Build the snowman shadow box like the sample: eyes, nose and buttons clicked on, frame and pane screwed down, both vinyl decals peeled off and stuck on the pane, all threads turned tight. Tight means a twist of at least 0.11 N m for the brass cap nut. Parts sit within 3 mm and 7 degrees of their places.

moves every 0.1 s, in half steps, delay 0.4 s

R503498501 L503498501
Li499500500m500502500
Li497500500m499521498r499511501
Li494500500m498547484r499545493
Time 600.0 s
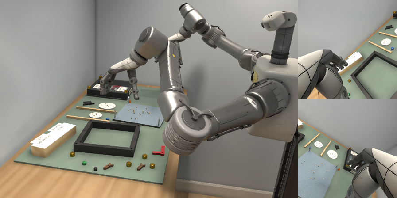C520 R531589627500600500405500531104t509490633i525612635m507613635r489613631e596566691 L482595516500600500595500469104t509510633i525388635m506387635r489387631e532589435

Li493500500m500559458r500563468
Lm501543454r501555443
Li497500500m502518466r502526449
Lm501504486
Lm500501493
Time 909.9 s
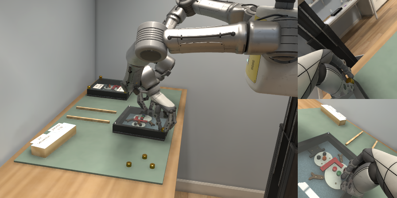C520 R509641599517597480402515490005t517540634i526561636m507561635r489544571e552521658 L525642547499600500408499539008t517461634i527436636m507436635r489456568e507543493

Lt503469486r500499497
L502502499500504500500t503469486r500499497
L502502499500516500500t503469486
L502500499500526500500t503469486r500499498
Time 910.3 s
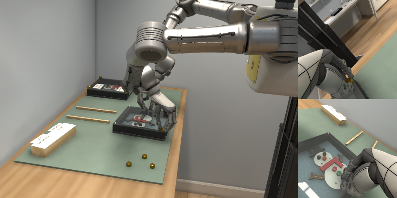C520 R509641599517597480402515490005t517540634i526561636m507561635r489544571e552521658 L525642547499600500408499539008t517461634i527436635m507436635r489456564e507543493

L502500499500528500500t503469486i496515494
L502500499500528500500t503469486r500499499e507492528
L501500497500528500500t503470486
L501500497498528501500t503470486i496517493
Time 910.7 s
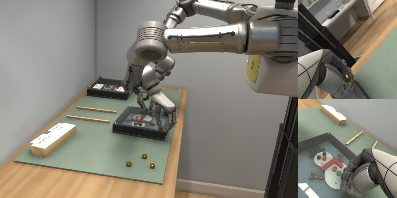C520 R509641599517597480402515490005t517540634i526561636m507561635r489544571e552521658 L525642548499600501413499549008t517460634i527435636m507437635r489455561e507543495

L501500497498528501500t503470486
L501500497500522500500t503470487m500512494
L500500496500512500500t503470487
Lt503471487
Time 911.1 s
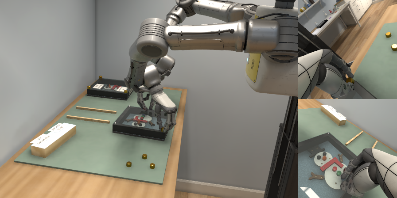C520 R509641599517597480402515490005t517540634i526561636m507561635r489544571e552521658 L525642548500600501425499566007t517460634i527434636m506438635r489454560e509541501

L500500496t503470487
Lt502470487
R501498497500500500500 Lt502470487
Lt502470487i496519493
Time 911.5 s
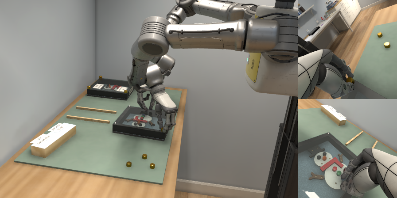C520 R509641599517597480402515490005t517540634i526561636m507562635r489544571e552521658 L525642548500600501431499573007t517460634i527434636m507438635r489454560e509540503

R501502497m501509504 Lt502470487
Rm501507503 Lt502470486
R501498497 Lt502471486
Rm500506503 Lt502471486
Lt502471487
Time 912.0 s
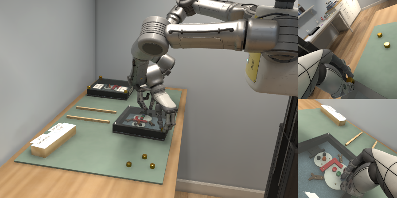C520 R509641599516597480402515490006t517540634i526561636m507564637r489544571e552520658 L525642548500600501432499573008t517460634i527433636m507438635r489454560e509540503

Rm500503501 Lt502471487
Rm500502500 Lt502471487i496519492
R501498497m500501500 Lt502471487
Rm500500499 Lt502471487m499511495
Rm500498499 Lt502471487
Rm500496498 Lt502471487
R503498498t500497500i500503500m500499498 Lt501480493i498513496m500507497
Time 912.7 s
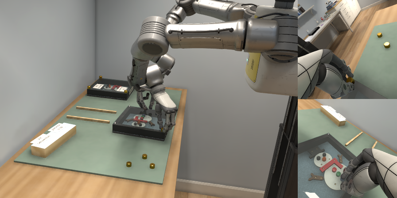C520 R508640599517597480402515490007t517540634i526561636m507566638r489544571e552520658 L525642548500600501432500573008t517460634i526433636m507438635r489454560e509540503

Rt499494500i500506500m500503499 L501498497t500495498i500503499m501502499
Rt499491500i500509500m500508499 L501494497t500501500i500499500m501499500
Rt498490500i500510500m500509500 L501486497
L502474496t500500499i499499500m500499500
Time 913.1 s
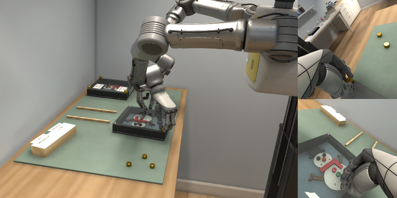C520 R508640599517597480402515490007t517539634i526561636m507563636r489544571e552520658 L525642548500600501432499573007t517460634i526433636m506438635r489454560e509540503

L502462496t500500499m500499500
L494462494500502500500t499505500i500497500m500496500r500501502
L472476484500510500500t499509501i500494500m500492500r500501505
L448490470500520500500t498509501m500492500r500501506
